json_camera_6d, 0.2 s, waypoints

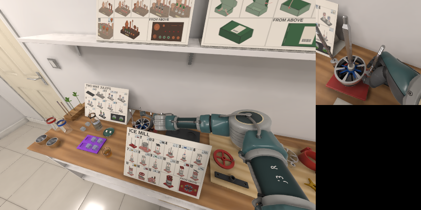R -48 133 719, -40 62 67, 24 -64 74, 17, tips 15 24 124, 15 70 126, 7 44 70, -10 41 63, -22 40 57. Base. Head 14 40. Camera 713, 0 -76 -65
{"arm": {"position": [-0.048, 0.133, 0.719], "rotation": [-0.884, -0.455, -0.110, 0.236, -0.636, 0.735], "gripper": 0.017, "thumb": [0.015, 0.024, 0.124], "index": [0.015, 0.070, 0.126], "middle": [0.007, 0.044, 0.070], "ring": [-0.010, 0.041, 0.063], "little": [-0.022, 0.040, 0.057]}, "base": [0.000, 0.000, 0.000], "head": [0.250, 0.701]}

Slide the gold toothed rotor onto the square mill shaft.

{"arm": {"position": [-0.038, 0.107, 0.693], "rotation": [-0.879, -0.466, -0.098, 0.253, -0.632, 0.732], "gripper": 0.017, "thumb": [0.015, 0.025, 0.124], "index": [0.015, 0.069, 0.126], "middle": [0.007, 0.044, 0.072], "ring": [-0.010, 0.042, 0.064], "little": [-0.022, 0.041, 0.057]}, "base": [0.000, 0.000, 0.000], "head": [0.250, 0.701]}
